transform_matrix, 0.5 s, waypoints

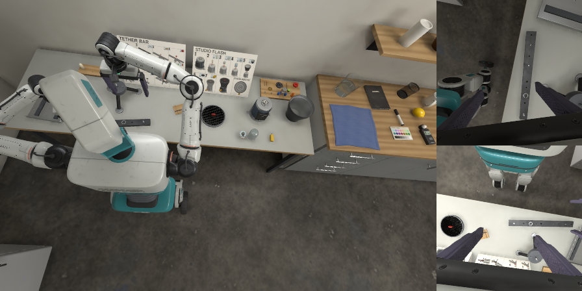R 371 36 426, 0 0 -100, 0 100 0, 128. L 307 322 247, -2 -8 -100, 95 31 -4, 128. Base. Camera -161 -278 1218, 35 -11 -93, 2 -99 12
right matrix: -1.000 0.000 0.001 0.371 0.000 1.000 0.002 0.036 -0.001 0.002 -1.000 0.426; gripper: 0.128
left matrix: -0.310 0.951 -0.019 0.307 0.948 0.307 -0.085 0.322 -0.075 -0.044 -0.996 0.247; gripper: 0.128
base: 0.000 0.000 0.000

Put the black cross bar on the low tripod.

right matrix: -1.000 0.001 0.001 0.371 0.001 1.000 0.002 0.036 -0.001 0.002 -1.000 0.426
left matrix: -0.162 0.987 0.000 0.312 0.987 0.162 -0.002 0.318 -0.002 0.000 -1.000 0.244
